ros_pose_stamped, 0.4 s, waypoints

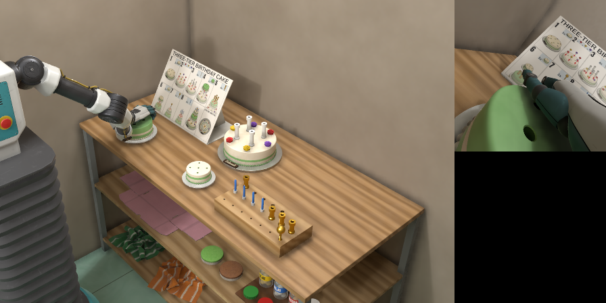R 189 -742 29, 14 -45 -88, 25 -85 47, 0, tips 64 95 80, 23 81 105, 5 84 111, -13 79 106, -32 69 91. Base. Camera -1752 502 1443, 61 -55 -57, -67 -74 0
pose: {position: {x: 0.1885, y: -0.7415, z: 0.0293}, orientation: {x: 0.960, y: 0.140, z: 0.037, w: 0.239}}
gripper: {position: 0.0000}
thumb: {thumb_x: 0.0643, thumb_y: 0.0955, thumb_z: 0.0797}
index: {index_x: 0.0231, index_y: 0.0814, index_z: 0.1053}
middle: {middle_x: 0.0046, middle_y: 0.0841, middle_z: 0.1110}
ring: {ring_x: -0.0134, ring_y: 0.0786, ring_z: 0.1059}
little: {little_x: -0.0321, little_y: 0.0694, little_z: 0.0913}
base: {forward: 0.0000, left: 0.0000, turn_left: 0.000}

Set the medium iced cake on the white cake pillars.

pose: {position: {x: 0.1867, y: -0.6705, z: 0.0298}, orientation: {x: 0.964, y: 0.114, z: 0.028, w: 0.239}}
thumb: {thumb_x: 0.0646, thumb_y: 0.0957, thumb_z: 0.0790}
index: {index_x: 0.0231, index_y: 0.0799, index_z: 0.1043}
middle: {middle_x: 0.0045, middle_y: 0.0839, middle_z: 0.1109}
ring: {ring_x: -0.0134, ring_y: 0.0785, ring_z: 0.1058}
little: {little_x: -0.0319, little_y: 0.0674, little_z: 0.0904}
base: {forward: 0.0000, left: 0.0001, turn_left: 0.000}
